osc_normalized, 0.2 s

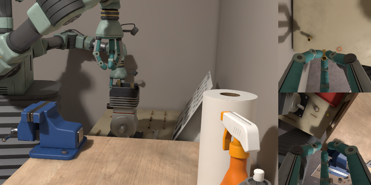R 399 -214 349, 0 0 -100, -25 -97 0, 16, tips 0 -16 147, 14 9 147, -14 8 146. L 499 438 108, 1 0 -100, 48 -88 0, 7, tips 0 11 145, 11 -6 145, -10 -6 145. Base. Camera 314 -1334 494, 16 97 -21, 99 -16 3

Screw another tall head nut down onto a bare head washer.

[0.000, 0.000, 0.000, 0.000, 0.000, 0.000, 0.77, 0.000, 0.000, 0.000, 0.000, 0.000, 0.000, 0.000, 0.000, 0.000, 0.003, -0.001, 0.308, -0.001, -0.002, 0.330, 1.00, 0.000, 0.000, 0.000, 0.000, 0.000, 0.000, 0.000, 0.000, 0.000, 0.000, 0.000, 0.000]
